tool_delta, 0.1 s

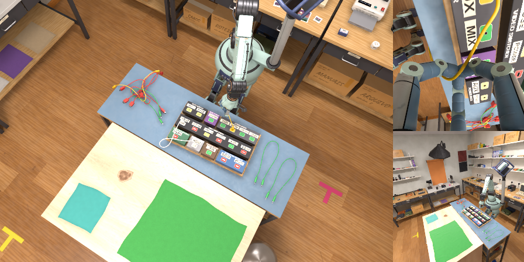R 192 1518 749, -13 99 -5, -91 -14 -39, 0, tips 0 -6 132, 5 2 133, -5 2 133. Base. Camera 1626, 2 92 38, 100 -2 0

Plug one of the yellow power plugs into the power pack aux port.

R502500502502500501529t500522480i471484465m528484466 B500500500
